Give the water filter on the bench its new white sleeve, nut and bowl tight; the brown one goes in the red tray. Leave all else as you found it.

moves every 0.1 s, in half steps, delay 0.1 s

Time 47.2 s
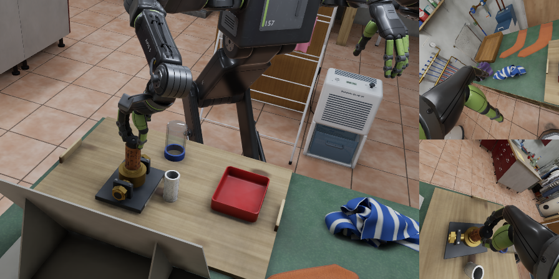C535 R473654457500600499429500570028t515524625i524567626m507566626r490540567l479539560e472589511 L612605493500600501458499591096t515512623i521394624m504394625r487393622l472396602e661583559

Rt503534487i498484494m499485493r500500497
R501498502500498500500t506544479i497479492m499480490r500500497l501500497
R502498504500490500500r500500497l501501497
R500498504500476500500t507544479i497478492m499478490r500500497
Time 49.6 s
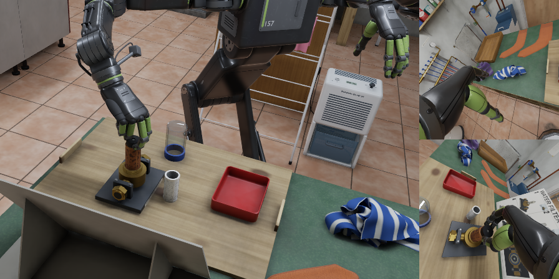C535 R473655457499600500584501446024t515528624i524567626m505567626r490543556l478542551e444602543 L612605492500600501458499591096t515512623i521394624m504394625r487393622l472396602e661584559

R501492506500404500500t501512497i499492498m500492497e569470402
R501492506500424500500t500500499i500501500m499500500e565478417
R499492507498454501500t500498500i499503500m499503500
Rt500496500i500504500m499505500
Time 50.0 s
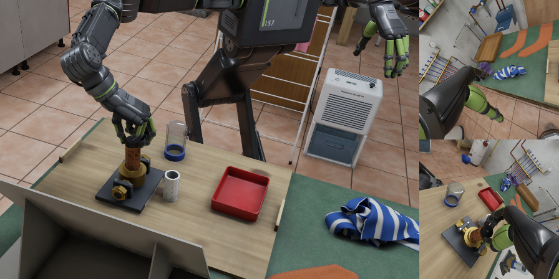C535 R473655457500600500599500512026t515526624i524568626m505567626r490543556l478542551e456596525 L612605492500600501458499591096t515512623i521394624m504394625r487393622l472396602e661583559

R501494506501516502500t500491500i500509499m500509499r500499502l500499501
R502496504503546501500i500506500m501508499r500500504l500499503
R502498504502574499500t501496500m502503499r500499504l500499504
R504496503501594497500i500499500r500497504l501497504
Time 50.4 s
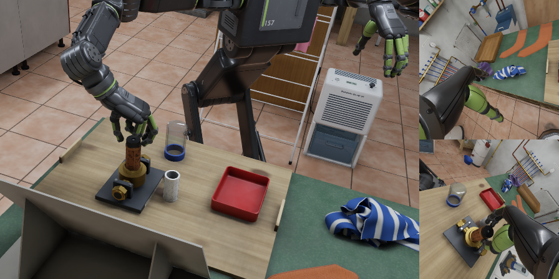C535 R472654458499600500600501502043t514519624i524576625m505576626r490543558l478541552e454597528 L612605493500600500458499591096t515512623i521394624m504394625r487393622l472396602e661583559

R504494503501598497500m501498500r500497504l501499505
R504494505501592497500r500498504l501499504
R506494504499586498500r500500502e477526559
R505496502499580498500r500500502
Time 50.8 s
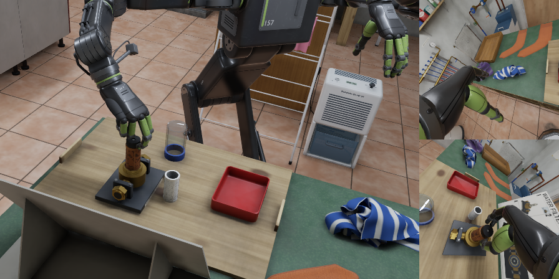C535 R472654458499600501577501437043t515518624i524575625m506576625r490539563l479539558e443602546 L612605493500600501458499591096t515512623i521394624m504394625r487393622l472396602e661583559

R505496502499578498500
R502498504501578497500r500501502
R502498504501578497500e500504504
R502498504502578499500
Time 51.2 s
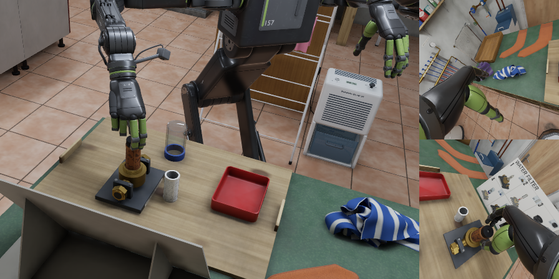C535 R473654457500600500527500404043t515518624i524575625m506575625r490540566l479539559e441604553 L612605493500600501458499591096t515512623i521394624m504394625r487393622l472396602e661584559

R503498501502582499500
R503500501504590500500
R501500502504596500500
R500500500504604500500
